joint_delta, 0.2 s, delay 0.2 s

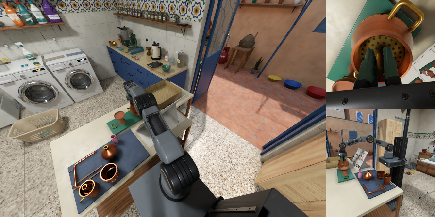R joints 8 64 47 -6 61 35, 701 -110 978, 13 -11 -99, -65 -76 0, 13. Torso joints 584. Base. Camera 4 118 1614, 55 -42 -72, -61 -80 0

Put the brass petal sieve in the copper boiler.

R500500500500500500514 B500500500
